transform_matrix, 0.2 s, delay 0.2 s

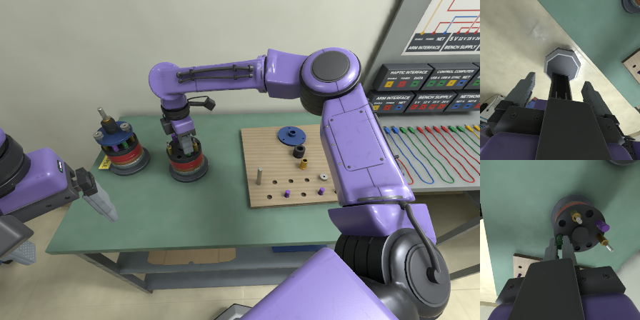R 575 -165 143, 0 0 -100, 100 -7 0, 13. L 349 84 306, 0 0 -100, 0 -100 0, 94. Base. Head -34 49. Camera 115 -45 592, 55 -37 -75, -57 -83 0
right matrix: 0.066 0.998 -0.003 0.575 0.998 -0.066 -0.002 -0.165 -0.002 -0.003 -1.000 0.143; gripper: 0.013
left matrix: 1.000 0.001 0.000 0.349 0.001 -1.000 0.000 0.084 0.000 0.000 -1.000 0.306; gripper: 0.094
base: 0.000 0.000 0.000
head: -0.600 0.848

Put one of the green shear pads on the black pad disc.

right matrix: 0.066 0.998 -0.001 0.575 0.998 -0.066 -0.001 -0.164 -0.001 -0.001 -1.000 0.133; gripper: 0.007
left matrix: 1.000 0.001 0.001 0.349 0.001 -1.000 0.000 0.085 0.001 0.000 -1.000 0.306
